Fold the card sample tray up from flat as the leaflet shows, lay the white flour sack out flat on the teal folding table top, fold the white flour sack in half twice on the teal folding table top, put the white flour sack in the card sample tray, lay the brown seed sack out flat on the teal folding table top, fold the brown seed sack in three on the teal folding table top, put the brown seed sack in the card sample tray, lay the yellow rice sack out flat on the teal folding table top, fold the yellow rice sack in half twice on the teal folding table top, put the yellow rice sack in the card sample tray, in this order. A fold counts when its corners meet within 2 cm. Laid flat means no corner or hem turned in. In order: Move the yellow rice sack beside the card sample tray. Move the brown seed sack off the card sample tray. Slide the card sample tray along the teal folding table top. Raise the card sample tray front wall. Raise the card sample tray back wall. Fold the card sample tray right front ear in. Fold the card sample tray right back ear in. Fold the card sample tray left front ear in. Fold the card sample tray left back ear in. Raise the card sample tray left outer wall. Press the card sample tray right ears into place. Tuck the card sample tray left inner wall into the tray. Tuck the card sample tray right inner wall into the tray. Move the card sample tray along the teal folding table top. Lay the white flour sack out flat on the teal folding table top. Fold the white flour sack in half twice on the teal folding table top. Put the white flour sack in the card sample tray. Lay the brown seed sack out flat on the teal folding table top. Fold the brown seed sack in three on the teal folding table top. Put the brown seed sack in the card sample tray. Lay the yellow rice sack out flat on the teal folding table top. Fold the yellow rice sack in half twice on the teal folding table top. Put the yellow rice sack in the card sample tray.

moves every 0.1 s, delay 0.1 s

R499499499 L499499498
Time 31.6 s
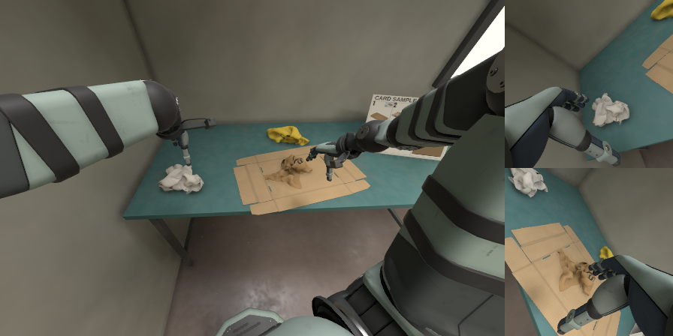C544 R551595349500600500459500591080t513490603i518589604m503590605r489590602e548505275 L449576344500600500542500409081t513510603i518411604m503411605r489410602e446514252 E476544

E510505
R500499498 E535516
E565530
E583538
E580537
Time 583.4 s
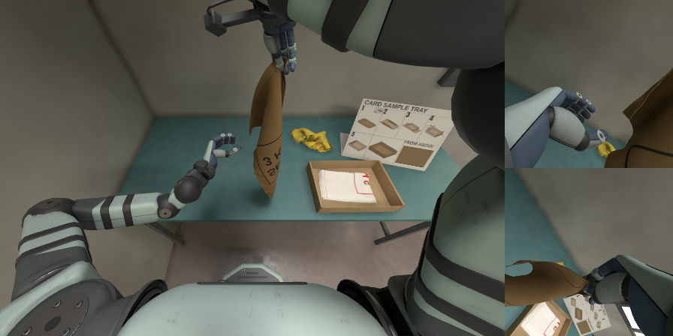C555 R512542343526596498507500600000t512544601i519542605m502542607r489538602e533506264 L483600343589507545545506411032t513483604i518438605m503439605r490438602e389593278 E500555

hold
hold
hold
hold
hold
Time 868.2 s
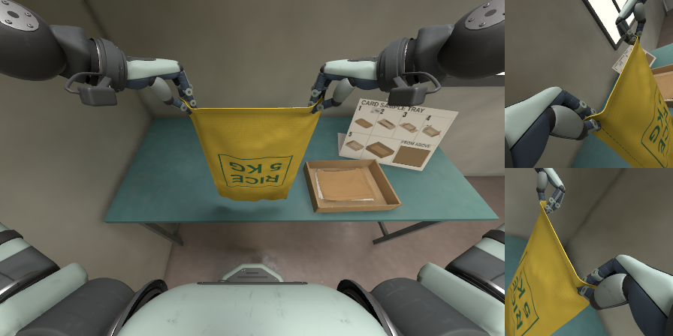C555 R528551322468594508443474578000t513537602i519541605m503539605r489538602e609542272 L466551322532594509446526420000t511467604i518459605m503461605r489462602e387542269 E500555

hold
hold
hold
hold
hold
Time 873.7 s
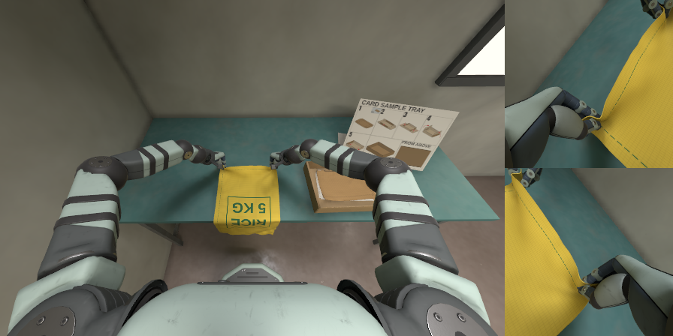C555 R523668367486598486468509594000t513539601i519543606m503540606r489538602e578586303 L460668366514598486470491405000t512465604i518458605m503462605r489462602e412582299 E500555

hold
hold
hold
hold
hold
B504500500
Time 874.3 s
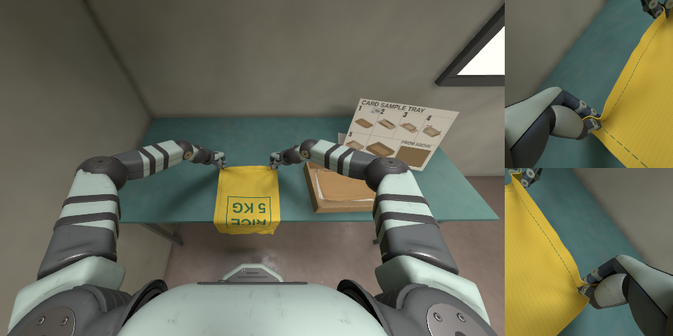C555 R523668367486598486468509594000t513539601i519543606m503540606r489538602e578586303 L460668366514598486470491405000t512465604i518458605m503462605r489462602e412582299 E500555

B512501500
L500500500500499500500 B522502500
B530503500
L500502503 B537503500
B542503500
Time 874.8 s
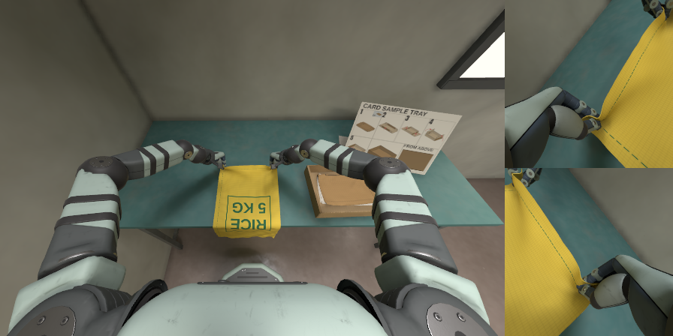C555 R523667368486598486468509594000t513539601i519543606m503540606r489538602e577586305 L460668367514598487471491405000t512465604i518459605m503462605r489462602e412583301 E500555

B544503500
B544504500
B542504500
B537503500
B530502500
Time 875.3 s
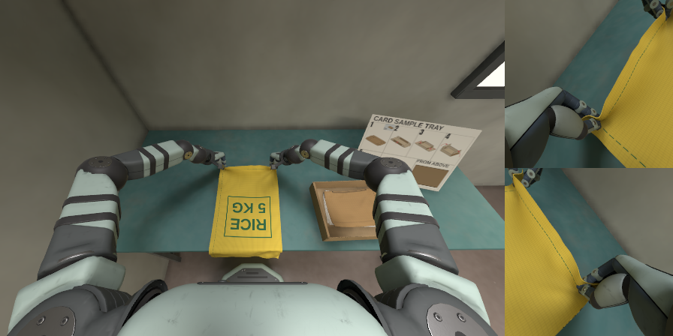C555 R523668367486598486468509594000t513539601i519543606m503540606r489538602e578585303 L460668366514598487471491405000t512465604i518459605m503462605r489462602e411582299 E500555

B522502500
B512501500
hold
hold
hold
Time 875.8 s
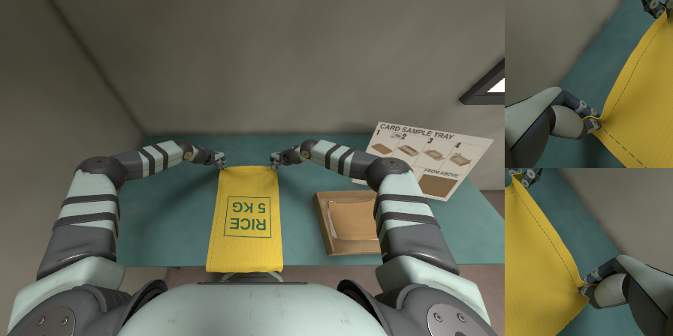C555 R523668366486598486468509594000t513539601i519543606m503540606r489538602e579585302 L460668365514598486471491405000t512465604i518459605m503462605r489462602e411582297 E500555

hold
hold
R500501501
hold
hold
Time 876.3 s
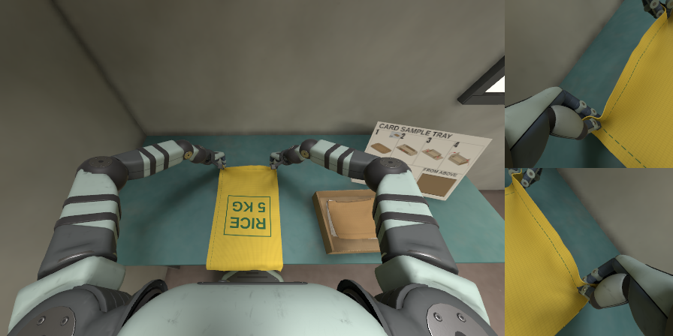C555 R523668367486598486468509594000t513539601i519543606m503540606r489538602e578586303 L460668366514598487471491405000t512465604i518459605m503462605r489462602e412582299 E500555

hold
hold
hold
R504506503495505499500 L504506503495495501500
R508512508490510497500 L507513507490490502500
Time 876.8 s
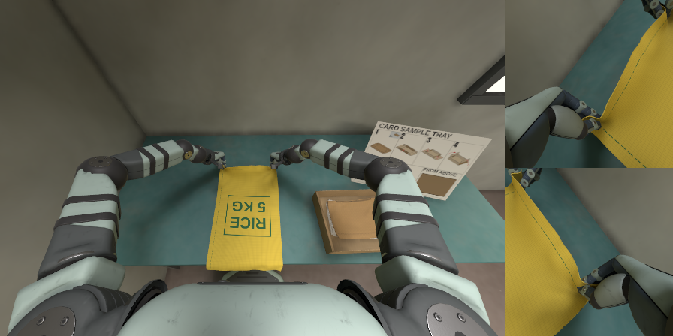C555 R523668367486598486468509594000t513539601i519543606m503540606r489538602e578586303 L460668366514598487471491405000t512465604i518459605m503462605r489462602e412582299 E500555

R508514511489512497500 L507515511489488503500
R507514512490512498500 L505514513490488502500
R505514514494512502500 L504513514494489498500
R503513515498511504500 L501512514498490496500
R502511512499508504500 L499510512499492496500
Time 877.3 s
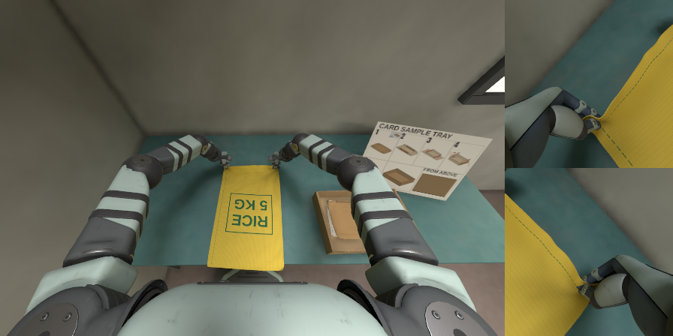C555 R526675373483595472488526596000t513539601i519543606m503540606r489538602e561590306 L463676372518595473491474404000t511465604i518459605m503462605r489462602e431588304 E500555

R501507509500506503500 L499507509500494497500
R503507509502507503500e470516494 L497508507501494497500e529518495
R503506507501506503500e481516493 L497507506501495497500e526519492
R501501502e489512494 L501501504500498498500e519515492
Re495506497 Le509508496
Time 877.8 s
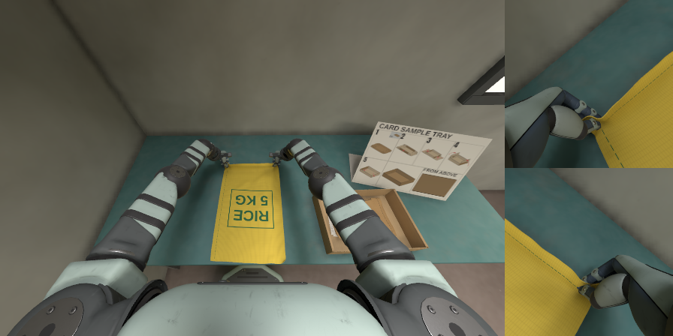C555 R527680381473593475498525597000t513539601i519542606m503540606r489538602e546598304 L462681379527593475501474403000t511465604i518459605m503462605r489462602e446598303 E500555

Li495527483
hold
L499498496
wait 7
Rt505528481i495474485m502487492r500502500 Lt507464476i496524485m502510493r500498501
Rt502511494i498494497m501502498r500508500e503499501 L500497496t504483492i498507496m500496499r499488502
